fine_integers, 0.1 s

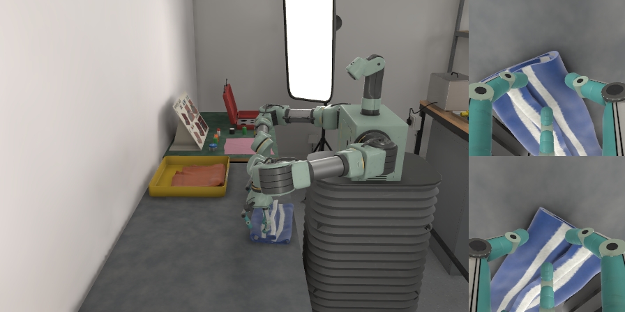R 407 -115 752, 0 0 -100, -100 0 0, 53, tips 0 -35 147, 30 18 147, -30 18 147. L 418 109 751, 0 1 -100, 100 0 0, 54, tips 0 34 147, 30 -18 147, -30 -17 146. Base. Camera 438 1414 1542, 5 -93 -37, -100 -5 -2
40670,-11506,75208,-22192,22222,-28,5335,0,-3460,14652,2998,1751,14698,-2993,1756,14702,41795,10905,75127,-22147,-22178,-26,5381,0,3445,14693,3045,-1782,14676,-3032,-1745,14640,0,0,0

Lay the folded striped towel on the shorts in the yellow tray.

40546,-11467,74885,-22197,22215,-24,5339,0,-3468,14649,3006,1769,14694,-3001,1772,14698,41751,10882,74805,-22135,-22193,-23,5367,0,3443,14698,3054,-1798,14672,-2991,-1790,14634,5,-10,0
